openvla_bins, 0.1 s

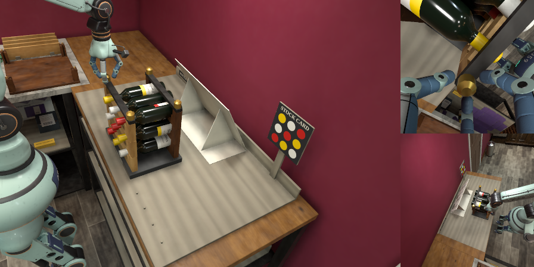R -349 -211 1071, -10 75 65, -78 34 -52, 40, tips 0 -28 146, 24 14 146, -24 14 146. Base. Camera 868, 11 -75 -65

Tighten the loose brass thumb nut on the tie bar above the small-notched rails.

128 127 127 128 129 128 37 128 131 127 124 126 127 132 126 127 128 128 128
